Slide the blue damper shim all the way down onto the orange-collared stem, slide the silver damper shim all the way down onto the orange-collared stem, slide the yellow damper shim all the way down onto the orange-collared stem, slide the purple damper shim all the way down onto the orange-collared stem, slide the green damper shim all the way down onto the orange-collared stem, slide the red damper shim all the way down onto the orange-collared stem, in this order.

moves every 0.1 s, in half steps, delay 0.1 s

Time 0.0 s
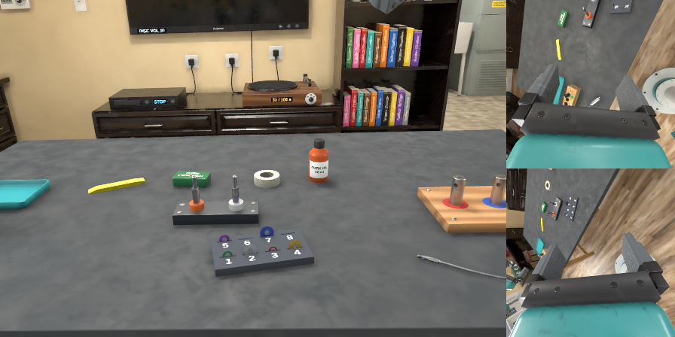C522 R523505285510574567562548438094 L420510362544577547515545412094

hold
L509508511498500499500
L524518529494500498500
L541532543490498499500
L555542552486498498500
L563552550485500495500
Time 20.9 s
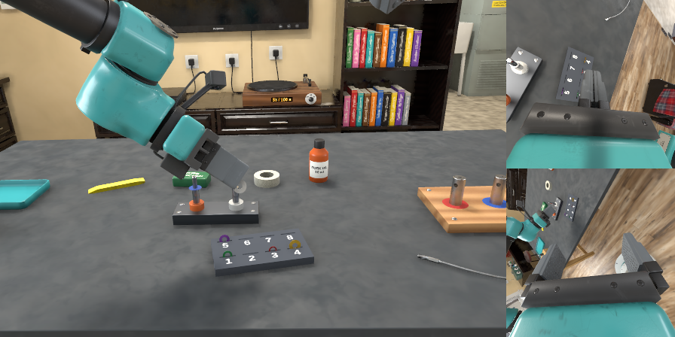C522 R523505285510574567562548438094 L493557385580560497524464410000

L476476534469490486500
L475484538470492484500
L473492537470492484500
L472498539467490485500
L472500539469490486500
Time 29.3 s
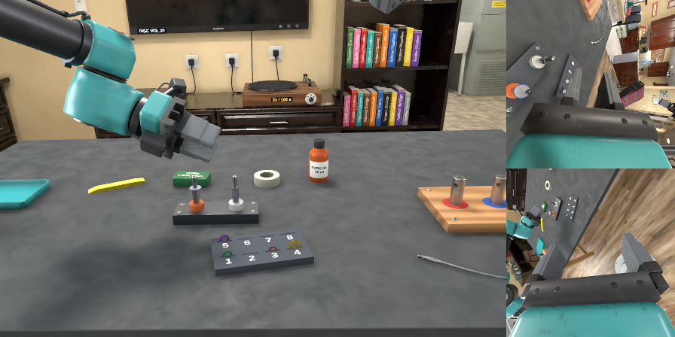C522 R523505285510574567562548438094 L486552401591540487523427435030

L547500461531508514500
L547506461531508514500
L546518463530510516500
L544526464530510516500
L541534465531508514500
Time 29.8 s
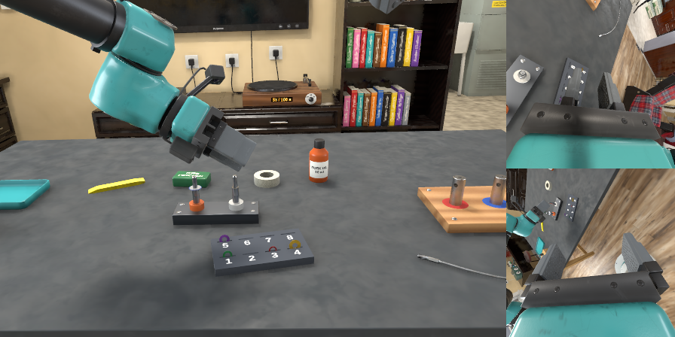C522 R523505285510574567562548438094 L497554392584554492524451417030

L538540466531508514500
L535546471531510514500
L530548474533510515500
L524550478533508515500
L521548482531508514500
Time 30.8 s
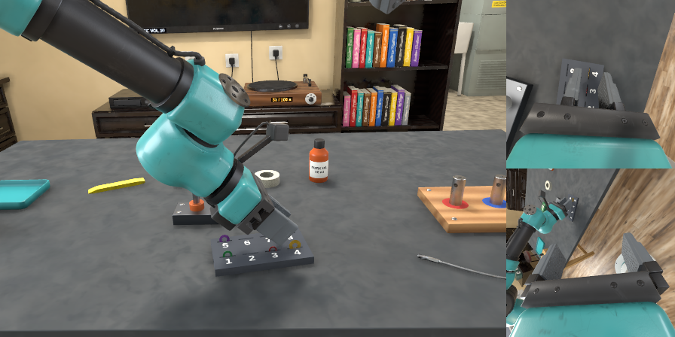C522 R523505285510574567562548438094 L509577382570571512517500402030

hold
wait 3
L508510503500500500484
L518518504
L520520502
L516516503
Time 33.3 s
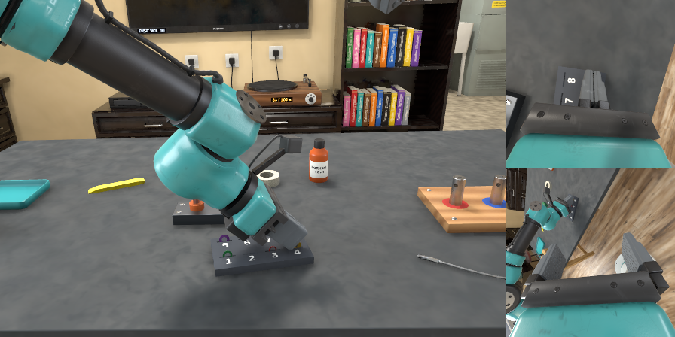C522 R523505285510574567562548438094 L514582382570571512517499401000

L500480500
L500460500498500499500
L499442502492498497500
L494430506482496492500
L488430511473492487500
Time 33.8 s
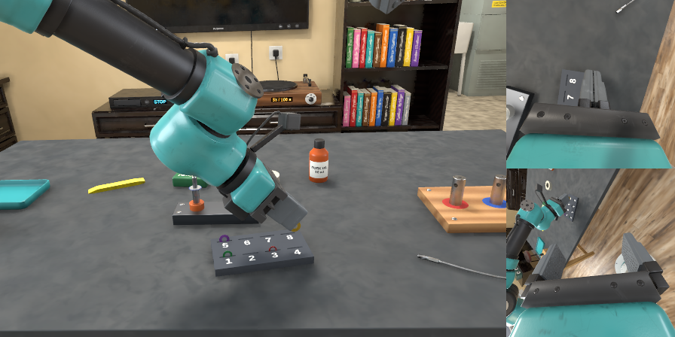C522 R523505285510574567562548438094 L514570383572569508519492402000

L480436517469490486500
L477444520469490486500
L470452526468492483500
L466458527468492483500
L460470531467490485500
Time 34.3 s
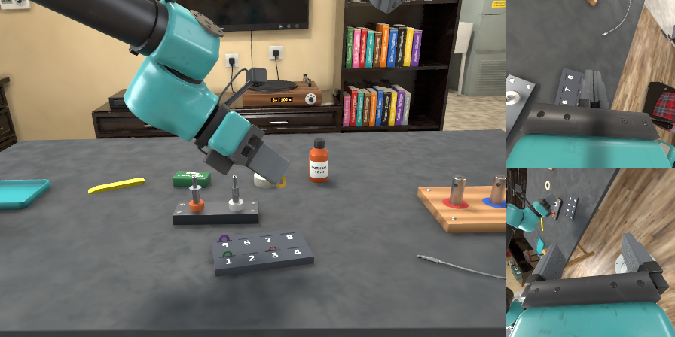C522 R523505286510574567562548438094 L507557388580560497524464410000

L460474533469490486500
L456484536469492486500
L455492536467492485500
L452500537467490485500
L455500536470490484500
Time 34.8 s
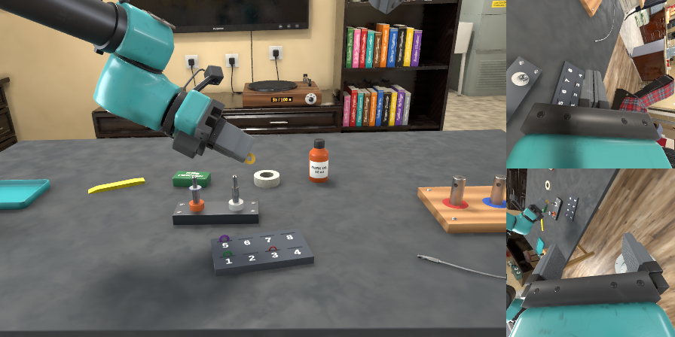C522 R523505285510574567562548438094 L496552397588546489524436427000

L455504536470492484500
L455506536467492485500
L455508534469490486500
L458512532469490486500
L458518532467490485500
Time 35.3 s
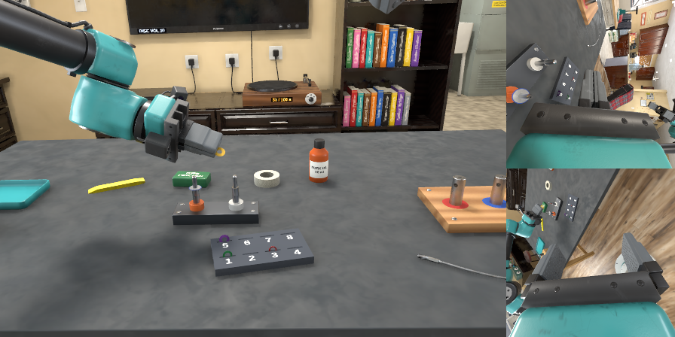C522 R523505285510574567562548438094 L483553407594530486519415452000

L461522529470490484500
L467524525470490484500
L472526522469492486500
L475524519469492486500
L480526515469490486500
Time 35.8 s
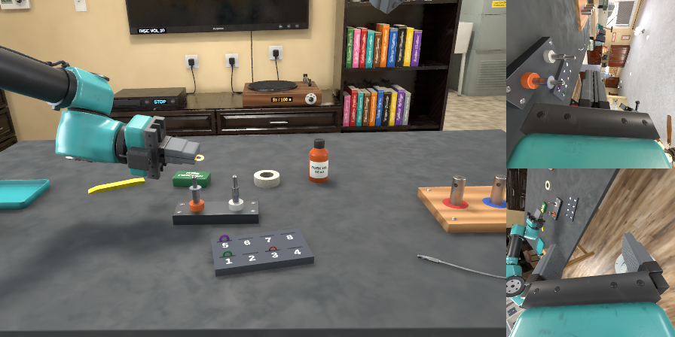C522 R523505285510574567562548438094 L474559414599512488509402481000

L487528508473492487500
L492530504478494489500
L495522503487496494500
L500516500
L502512501
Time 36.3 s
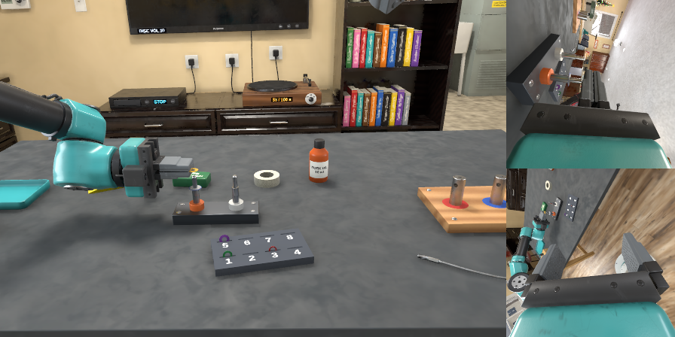C522 R523505285510574567562548438094 L471566415600501493501400500000

L500510500
L500504500
hold
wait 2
L500502500
L500506500
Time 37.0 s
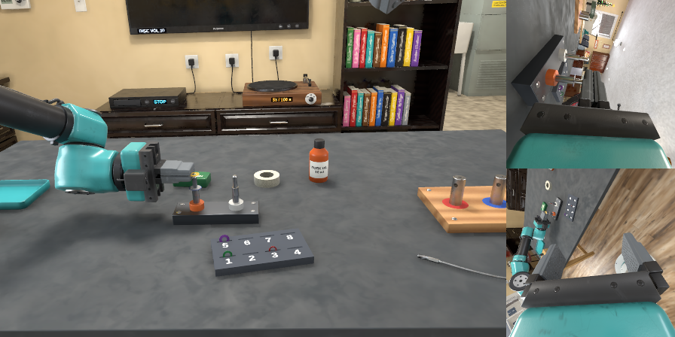C522 R523505285510574567562548438094 L471568416600501493501400500000

hold
L500504500
hold
L500504500
L500506500
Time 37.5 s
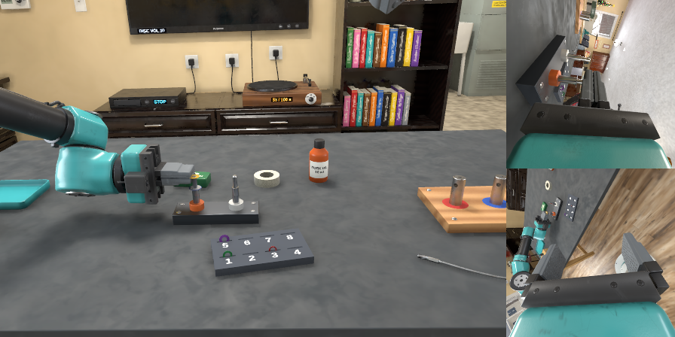C522 R523505285510574567562548438094 L471569416600501493501400500000

L500508500
L500508500
L500506500
hold
hold
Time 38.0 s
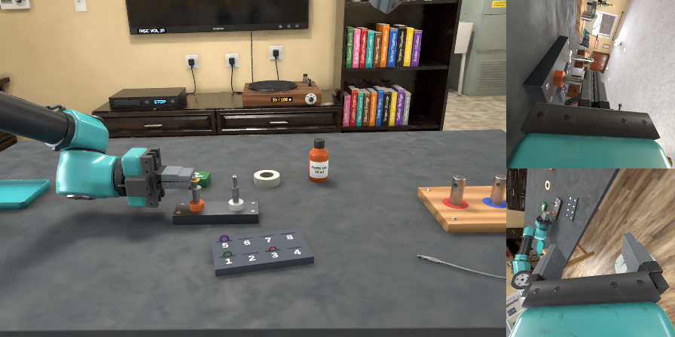C522 R523505285510574567562548438094 L471570416600501493501400500000

hold
L500500500500500500510
L500500500500500500507
hold
hold
L496500501
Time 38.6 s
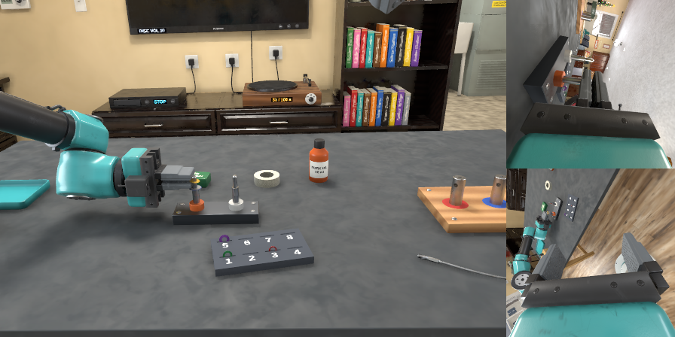C522 R523505285510574567562548438094 L471571416600501493501400500004

L491500501
L491498501
L494494500
L496490499
L498490499
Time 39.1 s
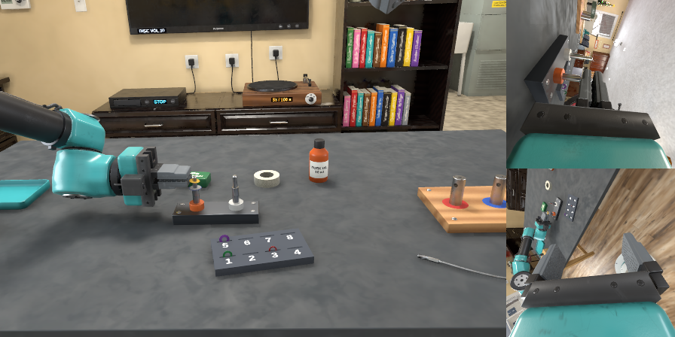C522 R523505285510574567562548438094 L470570416600501493501400500004

L500490500500500500508
L502488501
L502488501
L502488501
L504494499
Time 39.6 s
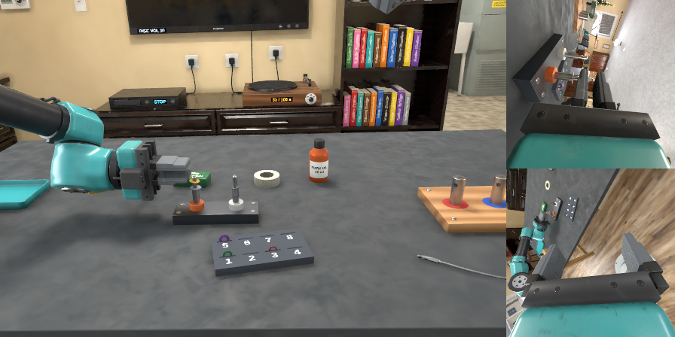C522 R523505285510574567562548438094 L470567416600501493501400500012

L509498499
L509502499
L506504500
L502508501
L500510500
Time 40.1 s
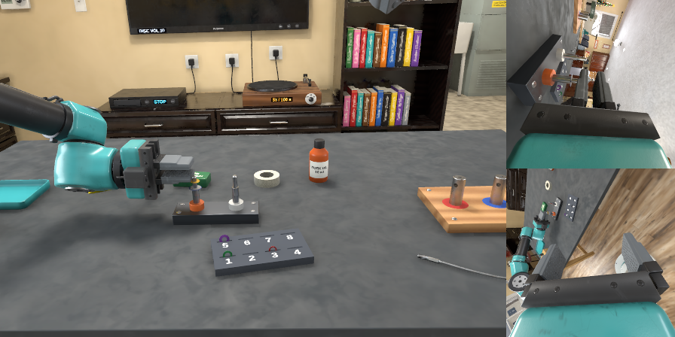C522 R523505285510574567562548438094 L471567416600501493501400500012

L500510500
L500510500
L500510500
L500508500
L500506500
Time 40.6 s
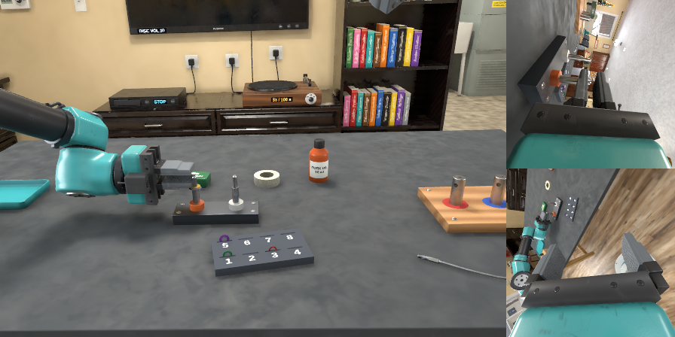C522 R523505285510574567562548438094 L471569416600501493501400500012

L500506500
hold
L500504500
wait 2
L498498499
L496490501
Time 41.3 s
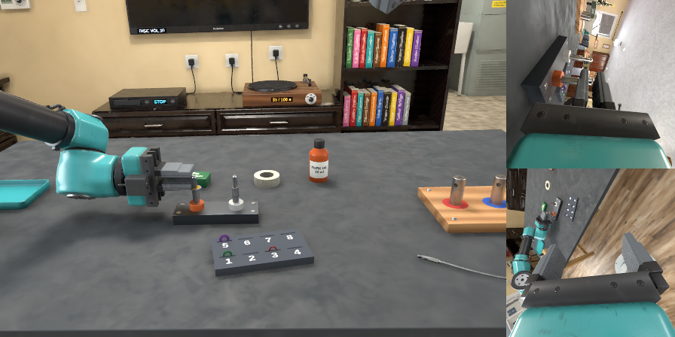C522 R523505285510574567562548438094 L471570416600501493501400500011

L485478501506500502500
L477468501511502506500
L484462499520506511500
L497460495527510513518
L505460491531510514500
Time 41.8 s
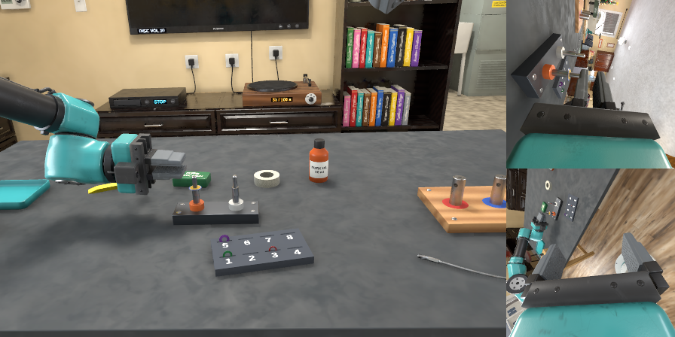C522 R523505286510574567562548438094 L468564416599505491505400492012

L509464486533510515500
L510470482533510515500
L511474478533510515500
L514478477531510514500
L515482473531510514500
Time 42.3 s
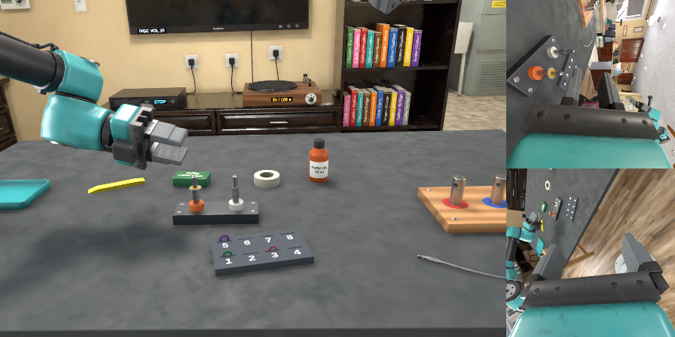C522 R523505285510574567562548438094 L470554411596524486516410459030

L516490471530510516500
L514492471530508516500
L516496470533510515500
L517498468533510515500
L517502468531510514500
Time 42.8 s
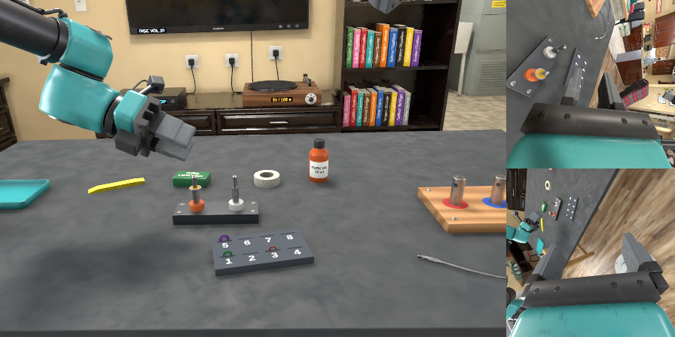C522 R523505285510574567562548438094 L474552404591540487522428435030

L517506468531510514500
L516516470530508516500
L516526470530508516500
L514534471531510514500
L513540473533510515500
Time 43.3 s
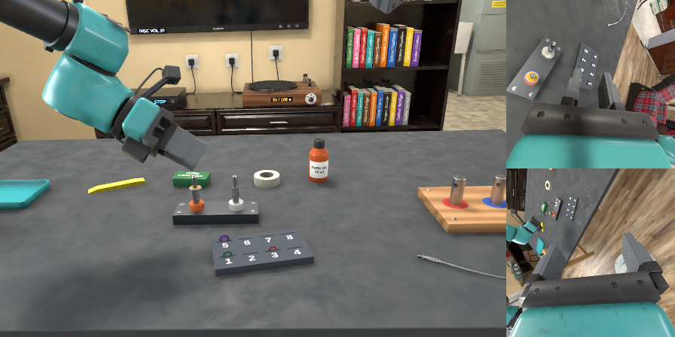C522 R523505285510574567562548438094 L479556395582557494524456413030

L512546477533510515500
L511548478530510516500
L508550482530508516500
L507548485529508514500
L506554489525508513500
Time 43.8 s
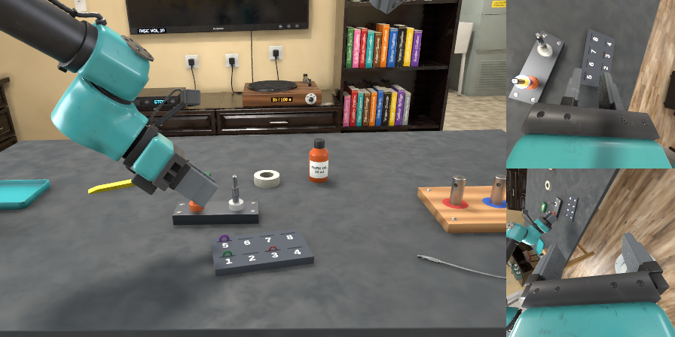C522 R523505285510574567562548438094 L482567389574567505520484403030

L502552494520506509500
L501532496
hold
hold
hold
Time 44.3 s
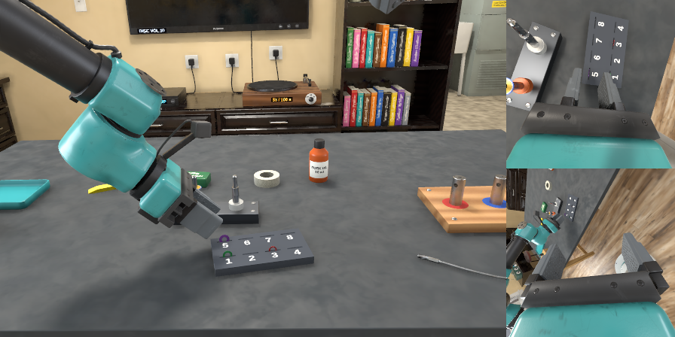C522 R523505285510574567562548438094 L482577387570570511516500401030

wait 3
L508510503500500500484
L518520504500498500500
L520522502
L516516503
L511510504
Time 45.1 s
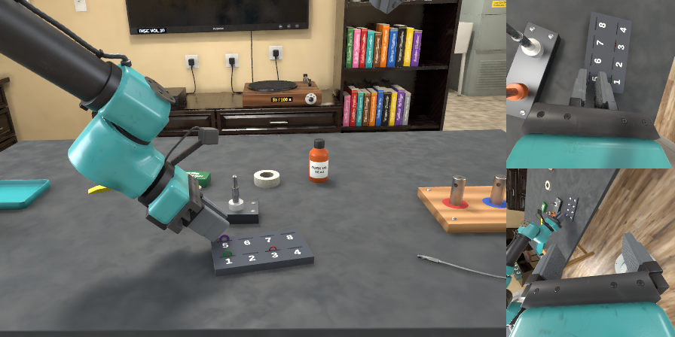C522 R523505285510574567562548438094 L486581388570570512517499401014

L508508501
hold
L502502501
hold
hold
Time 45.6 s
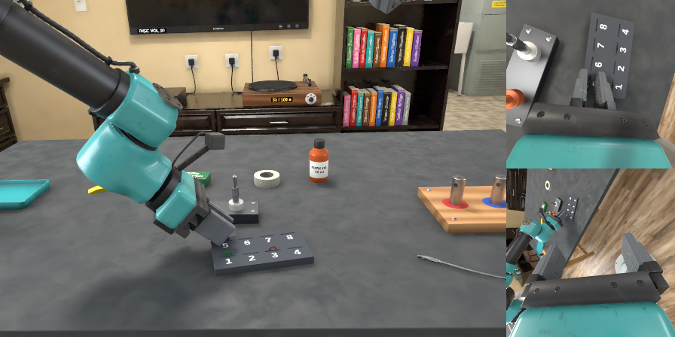C522 R523505285510574567562548438094 L487582388570570512517499401014

hold
L500498500
hold
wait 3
L500500500500500500486
hold
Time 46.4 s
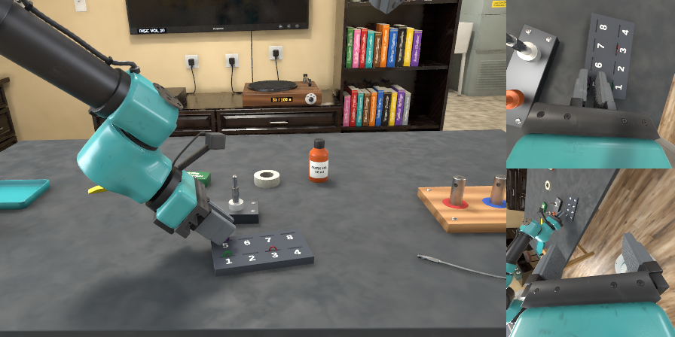C522 R523505285510574567562548438094 L487582388570570512517499401011

hold
hold
hold
hold
L500492500
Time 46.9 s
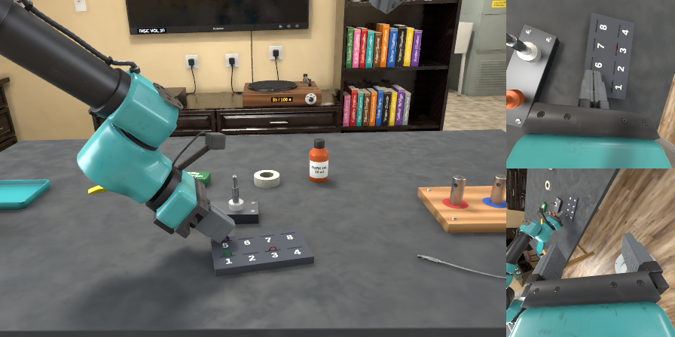C522 R523505285510574567562548438094 L487582388570570512517499401000

L500480500
L500460500498500499500
L499442502492498497500
L496432505484494492500
L494428511475492487500
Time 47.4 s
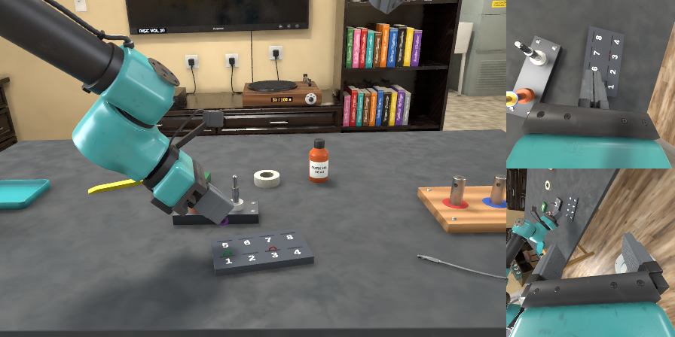C522 R523505285510574567562548438094 L487570389572569509519493402000

L493436515469492486500
L490444518467490485500
L489454520467490485500
L488458523468492483500
L486468525470492484500
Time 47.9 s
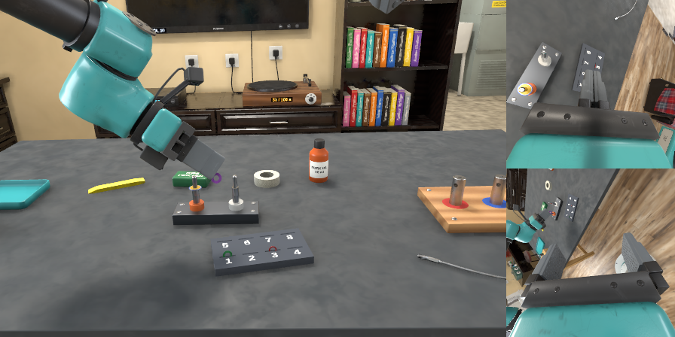C522 R523505285510574567562548438094 L485556393580560498524464410000

L485476527469490486500
L484486529469490486500
L484492530469492486500
L482498530470492484500
L482502530468490483500
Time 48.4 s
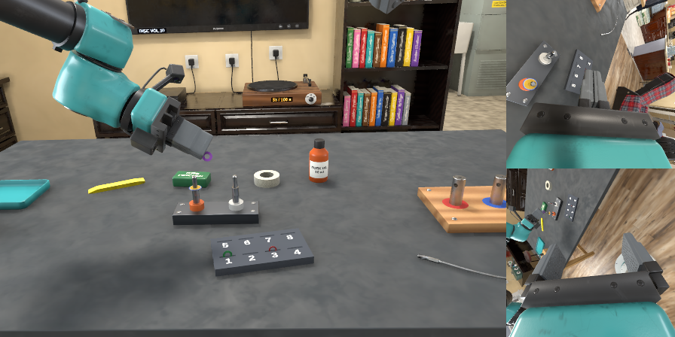C522 R523505285510574567562548438094 L480551401588547489525436427000

L484506530467490485500
L484504530467490485500
L485508527470490484500
L483514526470490484500
L486520525469492486500
